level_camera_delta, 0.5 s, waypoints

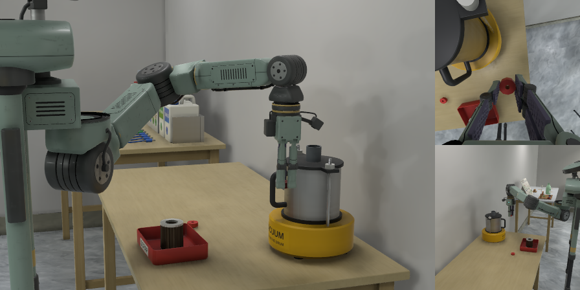R 153 339 1394, 0 100 0, 12 0 -99, 29. Base. Camera 557, 0 19 98, 100 0 0

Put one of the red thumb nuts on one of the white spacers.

R562443532500377500495 B500500500
